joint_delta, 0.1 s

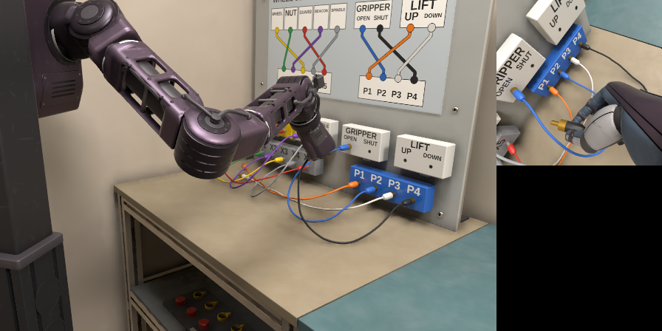R joints -41 46 55 112 56 -67 117, 328 -529 167, 82 27 -51, -14 -76 -63, 3, tips 13 28 104, 13 49 105, 5 38 53, -8 36 47, -18 35 43. Torso joints 759. Base. Camera -652 -627 408, 93 25 -28, 26 -97 1

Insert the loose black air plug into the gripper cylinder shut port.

R555620401381445488696497t504528486i506473485m500500500r500499501l500500500 B500500500
